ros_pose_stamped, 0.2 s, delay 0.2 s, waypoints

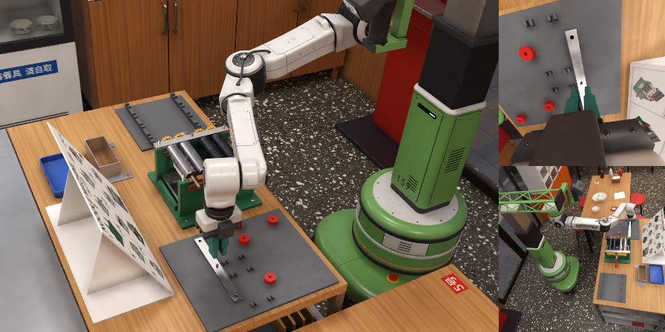R 889 301 899, -1 0 -100, 100 2 -1, 12. Base. Camera 1356 1221 1953, -40 -68 -61, -89 46 6
pose: {position: {x: 0.8886, y: 0.3009, z: 0.8988}, orientation: {x: -0.701, y: -0.713, z: 0.002, w: 0.003}}
gripper: {position: 0.0124}
base: {forward: 0.0000, left: 0.0000, turn_left: 0.000}

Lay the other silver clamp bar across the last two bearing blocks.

pose: {position: {x: 0.8880, y: 0.3001, z: 0.8837}, orientation: {x: -0.703, y: -0.711, z: 0.000, w: 0.002}}
base: {forward: -0.0002, left: -0.0001, turn_left: 0.000}
